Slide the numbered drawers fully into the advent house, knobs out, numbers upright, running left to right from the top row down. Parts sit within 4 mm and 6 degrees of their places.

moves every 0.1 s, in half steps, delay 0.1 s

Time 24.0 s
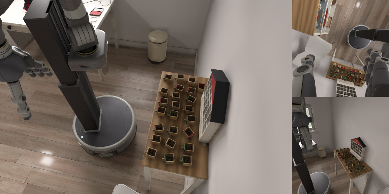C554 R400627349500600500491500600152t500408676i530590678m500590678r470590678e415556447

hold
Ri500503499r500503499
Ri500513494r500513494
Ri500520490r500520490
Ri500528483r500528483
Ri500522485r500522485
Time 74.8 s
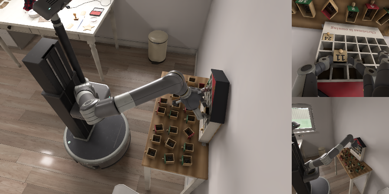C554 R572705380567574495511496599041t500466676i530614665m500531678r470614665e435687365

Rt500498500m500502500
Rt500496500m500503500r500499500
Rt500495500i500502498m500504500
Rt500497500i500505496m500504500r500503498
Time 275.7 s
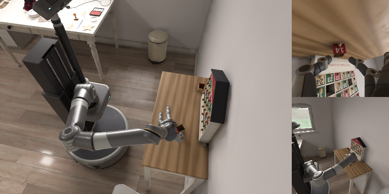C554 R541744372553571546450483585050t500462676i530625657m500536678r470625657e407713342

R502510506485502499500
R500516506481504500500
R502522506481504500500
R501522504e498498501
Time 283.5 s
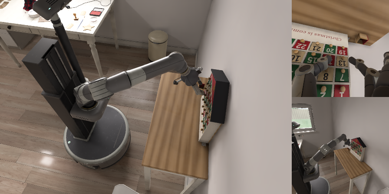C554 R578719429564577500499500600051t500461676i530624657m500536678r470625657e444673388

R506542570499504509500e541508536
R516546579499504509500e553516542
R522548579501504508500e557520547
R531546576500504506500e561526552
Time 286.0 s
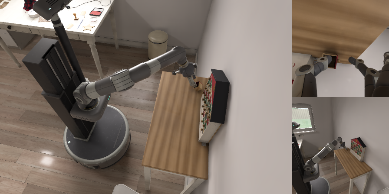C554 R579750468553585497506500600051t500461676i530624657m500536678r470625657e466681409

R446500511
R453498511
R471488508
R492478501
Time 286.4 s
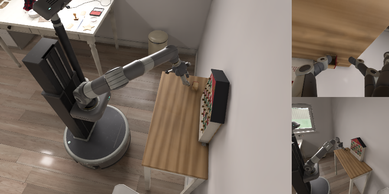C554 R568749471553585497506500600051t500461676i530624657m500536678r470625657e459675407

R502470499e497498499
R506468500
R504480499
hold
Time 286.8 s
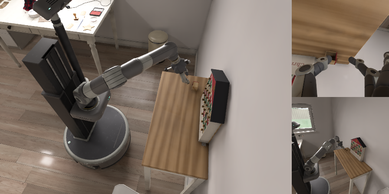C554 R567743471553585497506500600051t500461676i530624657m500536678r470625657e458674407

hold
hold
hold
R509502490504500494500
R519504476508498487500
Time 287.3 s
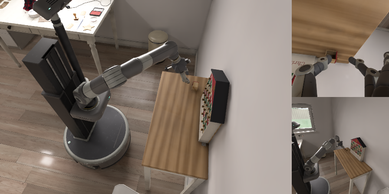C554 R567743471553585497506500600051t500461676i530624657m500536678r470625657e458674407

R532506459514498480500
R539506454518498474500
R532506459517498477500e485520441
R522502473514498485500
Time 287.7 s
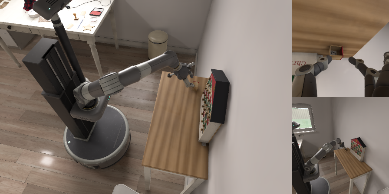C554 R575744462566575506504488599051t500461676i530624657m500536678r470625657e455675397

R512502485
R503500497501500497500
R499500503
hold
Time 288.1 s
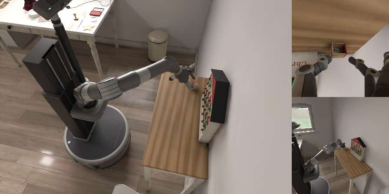C554 R577744460570571510503484599051t500461676i530624657m500536678r470625657e453678392

R499500498
R499500498
R500500500497502499500t500498500m500503500
R503498501494506500500
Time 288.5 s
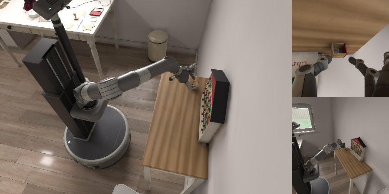C554 R577744459570571510503484599051t500461676i530624657m500536678r470625657e453678392

R502496506487512500500
R501494504482518502500
R502494506482518502500
R503494503485514501500
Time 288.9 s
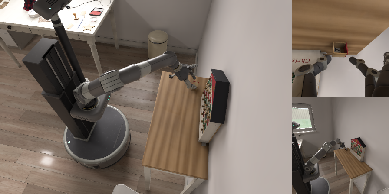C554 R578743460569572495513494599056t500460676i530624657m500539678r470625657e455674400

R502496499490510501500
hold
R498500501
hold
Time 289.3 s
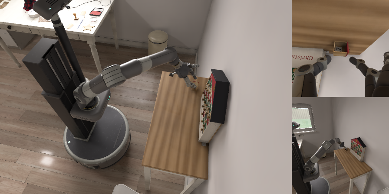C554 R578743460568572487519500598056t500460676i530624657m500539678r470625657e456673407

hold
R500514500
R500528500500502500500
R501534502
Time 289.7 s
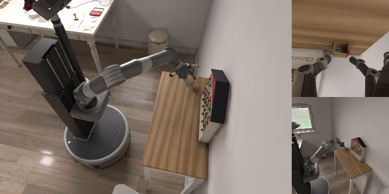C554 R578745460568572487519500598056t500460676i530624657m500539678r470625657e457673407

R499530503t500505500m500495500
R499518498t500506500
R499506498m500495500
R500502500t500506500m500495500
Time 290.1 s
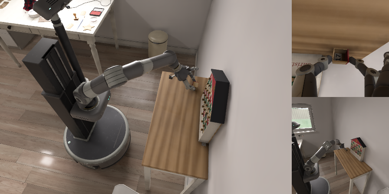C554 R578750460568572486520500598049t500463676i530624657m500535678r470625657e458674408

Rt500503499m500496499r500499500
Rt500504498i500495504m500494498r500494505
Ri500494505r500493506
Rt500504499i500493506
Ri500494505r500493506
